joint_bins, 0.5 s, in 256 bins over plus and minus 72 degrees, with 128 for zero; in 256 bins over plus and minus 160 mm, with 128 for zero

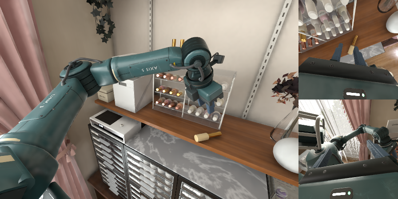R joints 82 29 -22 96 -42 85 -20, 333 -83 400, -37 91 -18, 93 38 -1, 110. L joints 103 37 -83 100 -99 81 29, 545 110 142, 49 -16 -85, -54 -83 -15, 34. Torso joints 449. Camera 106 50 371, 74 49 -46, 55 -83 0

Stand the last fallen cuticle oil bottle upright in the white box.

128 128 128 128 128 128 128 255 122 114 120 114 133 128 115 79 128
